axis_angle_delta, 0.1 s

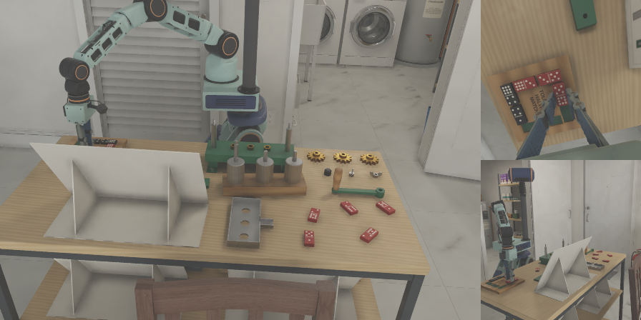R 470 467 54, 1 0 -100, 8 100 0, 26. Base. Camera 1 1753 794, -3 -86 -51, -100 2 3

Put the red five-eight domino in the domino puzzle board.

position: 0.1 0.0 -0.7; rotation: 0.70 -0.49 0.52 0.1; gripper: 0.0
